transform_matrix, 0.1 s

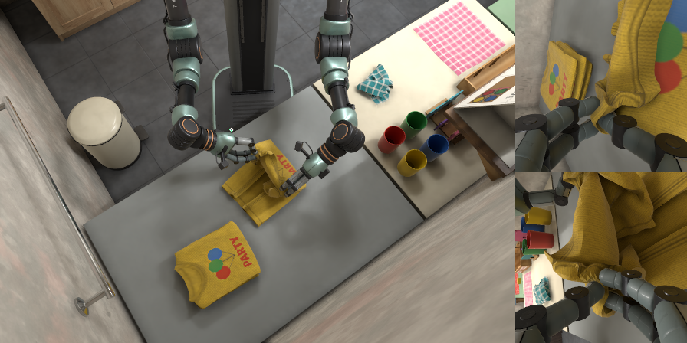R 538 -33 116, 3 79 -62, 24 -61 -76, 0, tips 0 -5 142, 12 6 144, -12 8 145. L 659 61 116, 41 -69 -60, -48 40 -78, 0, tips 0 5 142, 12 -9 145, -12 -8 145. Base. Camera 975 -55 1197, -33 3 -94, 6 100 1
right matrix: 0.971 0.236 0.034 0.538 0.120 -0.607 0.786 -0.033 0.206 -0.759 -0.618 0.116; gripper: 0.000; thumb: 0.000 -0.005 0.142; index: 0.012 0.006 0.144; middle: -0.012 0.008 0.145
left matrix: -0.776 -0.482 0.408 0.659 -0.608 0.399 -0.686 0.061 0.168 -0.780 -0.602 0.116; gripper: 0.000; thumb: 0.000 0.005 0.142; index: 0.012 -0.009 0.145; middle: -0.012 -0.008 0.145
base: 0.000 0.000 0.000

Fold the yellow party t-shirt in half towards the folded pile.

right matrix: 0.989 0.139 0.054 0.544 0.051 -0.654 0.755 -0.042 0.140 -0.744 -0.653 0.116; thumb: 0.000 0.009 0.133; index: 0.012 -0.007 0.137; middle: -0.012 -0.006 0.138
left matrix: -0.724 -0.553 0.412 0.665 -0.645 0.334 -0.687 0.052 0.242 -0.763 -0.599 0.114; thumb: 0.000 -0.011 0.132; index: 0.012 0.007 0.138; middle: -0.012 0.006 0.138
